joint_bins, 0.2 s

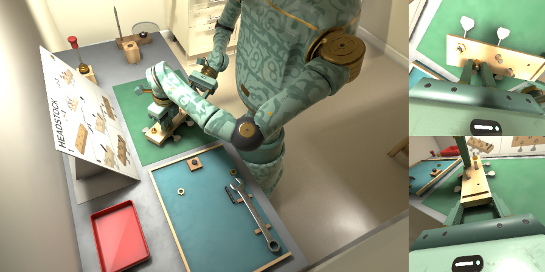R joints -5 36 -47 133 -16 -44 -124, 353 -64 25, 80 50 -34, 53 -85 0, 63. L joints 72 13 -72 86 108 -123 -128, 483 34 51, 0 1 -100, -84 -54 -1, 20. Torso joints 348. Base. Camera 642 603 751, -29 -54 -79, -90 42 5

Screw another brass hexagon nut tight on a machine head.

128 128 128 128 128 128 128 123 127 127 129 128 128 127 119 0 128 128 128 128
